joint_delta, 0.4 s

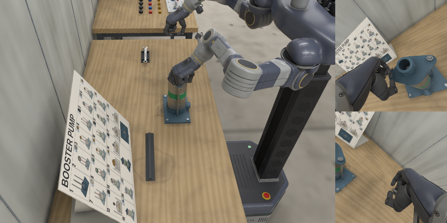R joints 67 88 -67 116 73 -84 42, 459 -241 253, 0 0 -100, 100 9 0, 8, tips 17 31 106, 18 63 108, 6 43 74, -10 40 66, -22 39 59. L joints 27 108 -93 112 69 -83 97, 456 62 202, 0 -1 -100, -99 -15 0, 8, tips 18 -30 106, 18 -62 108, 7 -45 62, -10 -42 56, -22 -41 51. Torso joints 550. Base. Camera 588 984 959, -6 -71 -70, -100 7 2

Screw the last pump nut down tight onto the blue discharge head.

R501500501501501499500499t500500500i500499499m500500500r500500501l501499501 L463477513483489466506499t500500500i500501499m500501504r500501503l500501503 B500500500
